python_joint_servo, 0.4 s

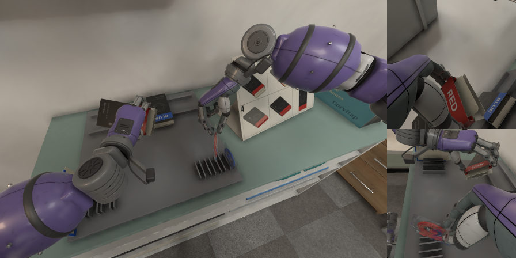R joints 98 61 -69 107 110 -76 -13, 413 -173 160, -43 2 -90, 43 89 -18, 4, tips 15 37 124, 24 55 125, 6 56 125, -11 43 56. L joints 72 40 -74 127 -23 -63 63, 527 19 148, 72 -9 -69, -60 41 -68, 82, tips 14 2 125, 23 -95 126, 6 -95 126, -10 -43 56. Torso joints 411. Base. Head -19 49. Camera 167 -25 487, 62 -21 -76, -32 -95 0
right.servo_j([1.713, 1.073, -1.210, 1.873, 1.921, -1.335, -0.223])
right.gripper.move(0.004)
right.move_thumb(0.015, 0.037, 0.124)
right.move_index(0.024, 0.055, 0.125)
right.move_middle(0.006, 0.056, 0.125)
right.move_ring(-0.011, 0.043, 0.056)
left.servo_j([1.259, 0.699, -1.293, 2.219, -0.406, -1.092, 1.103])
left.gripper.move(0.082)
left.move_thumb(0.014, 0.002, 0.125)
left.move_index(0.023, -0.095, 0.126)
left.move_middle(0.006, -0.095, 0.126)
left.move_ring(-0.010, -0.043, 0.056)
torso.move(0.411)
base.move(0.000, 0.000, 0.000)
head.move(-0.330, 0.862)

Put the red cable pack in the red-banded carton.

right.servo_j([1.756, 1.048, -1.238, 1.886, 1.827, -1.339, 0.135])
right.gripper.move(0.000)
right.move_thumb(0.017, 0.054, 0.118)
right.move_index(0.021, 0.047, 0.121)
right.move_middle(0.006, 0.046, 0.120)
right.move_ring(-0.010, 0.043, 0.056)
left.gripper.move(0.067)
left.move_thumb(0.015, -0.015, 0.126)
left.move_index(0.023, -0.085, 0.127)
left.move_middle(0.006, -0.089, 0.126)
left.move_ring(-0.010, -0.043, 0.055)
